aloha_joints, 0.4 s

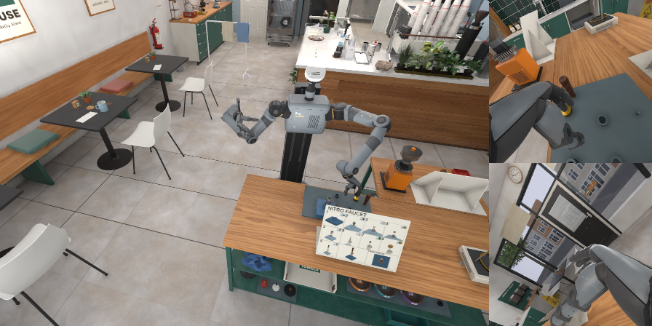R joints 4 31 57 119 -86 81 -118, 418 -365 515, 42 91 1, 90 -42 -10, 96, tips 17 -13 122, 29 106 123, 6 107 125, -18 107 121. L joints 86 68 -109 100 -111 78 -22, 515 309 95, 23 -7 -97, 13 -99 10, 56, tips 17 -11 124, 27 -84 125, 6 -83 125, -13 -40 67. Torso joints 679. Base. Camera 1649 -282 1315, -74 -8 -67, -11 99 0
[1.508, 1.195, -1.903, 1.745, -1.941, 1.353, -0.391, 0.59, 0.017, -0.011, 0.124, 0.027, -0.084, 0.125, 0.006, -0.083, 0.125, -0.013, -0.040, 0.067, 0.075, 0.541, 0.992, 2.073, -1.500, 1.410, -2.055, 1.00, 0.017, -0.013, 0.122, 0.029, 0.106, 0.123, 0.006, 0.107, 0.125, -0.018, 0.107, 0.121, 0.679, 0.000, 0.000, 0.000]

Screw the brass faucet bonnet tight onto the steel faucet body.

[1.440, 1.199, -1.935, 1.617, -1.858, 1.392, -0.528, 0.60, 0.017, -0.010, 0.124, 0.027, -0.083, 0.125, 0.006, -0.084, 0.125, -0.013, -0.039, 0.066, 0.074, 0.539, 0.992, 2.073, -1.500, 1.410, -2.057, 1.00, 0.017, -0.013, 0.122, 0.029, 0.106, 0.124, 0.006, 0.107, 0.125, -0.018, 0.107, 0.121, 0.680, 0.000, 0.000, 0.000]
